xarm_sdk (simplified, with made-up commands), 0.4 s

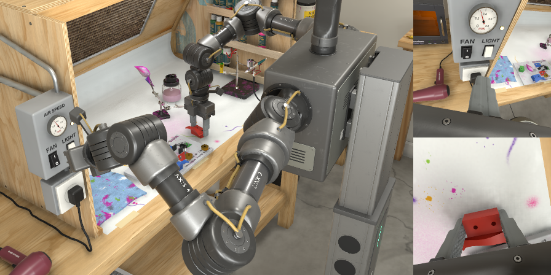R 523 -187 18, 0 0 -100, -96 26 0, 51. L 399 523 363, 73 -38 -57, -47 -88 0, 0. Base. Camera -316 1232 1025, 42 -73 -53, -87 -49 -1
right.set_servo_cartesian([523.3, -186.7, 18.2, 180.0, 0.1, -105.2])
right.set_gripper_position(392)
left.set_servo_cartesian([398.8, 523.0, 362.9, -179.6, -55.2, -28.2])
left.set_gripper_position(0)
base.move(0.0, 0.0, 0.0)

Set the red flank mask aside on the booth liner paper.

right.set_servo_cartesian([523.3, -186.6, 18.0, 180.0, 0.1, -105.3])
right.set_gripper_position(470)
left.set_servo_cartesian([398.8, 523.0, 363.0, -179.7, -55.2, -28.2])
